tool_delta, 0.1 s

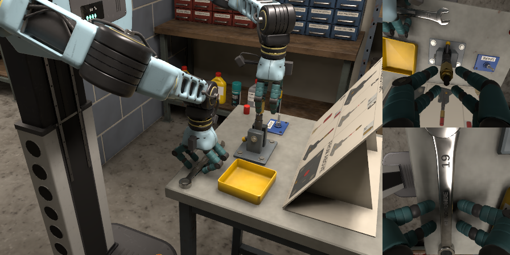R 17 580 768, 0 100 0, 89 0 -46, 29, tips 19 -22 109, 19 23 109, -19 23 109, -19 -23 109. L 193 429 838, 0 100 0, 34 0 94, 27, tips 19 22 131, 19 -21 131, -19 -17 129, -19 17 129. Base. Camera 575, -1 51 86, 100 1 0

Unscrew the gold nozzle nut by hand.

R500500500500500500501t500499500i500501500m500501499r500500500 L502492501500500555500t500500500i500500500m500495502r500503501 B500500500
